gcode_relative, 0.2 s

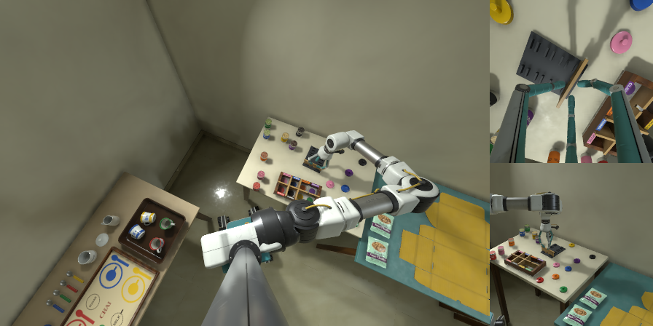R 320 -550 70, 0 0 -100, -73 69 0, 30, tips 0 -22 199, 19 11 200, -18 11 199. Base. Camera 32 -27 1141, 35 -8 -93, -25 -97 -1

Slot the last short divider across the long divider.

G91 G1 X-1.1 Y1.2 Z-8.9 A-0.2 B0.1 C0.2 S21.0
M100 (thumb) 0.0 5.2 -0.1
M100 (index) -5.0 -1.7 0.6
M100 (middle) 3.5 -1.9 -0.4
